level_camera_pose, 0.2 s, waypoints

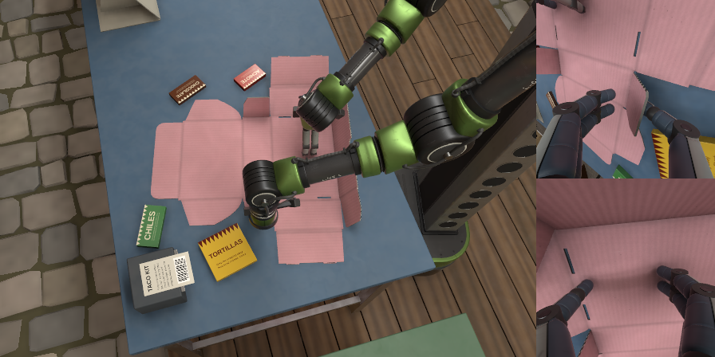R 110 1087 644, 0 100 -1, 3 -1 -100, 87, tips 0 -54 145, 12 50 146, -12 51 146. L -19 1047 431, -6 85 52, 10 52 -85, 29, tips 0 24 145, 12 -22 146, -12 -22 146. Base. Camera 1105, 0 90 43, 100 0 0
R527772411500600499503499400087t500500500i500500500m500500500 L495762358494585552510552415029t500500500i500500500m500500500 B500500500

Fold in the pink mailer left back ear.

R528774411500600500503500400085t500502501i500501501m500500501 L495758371494586550510550414029
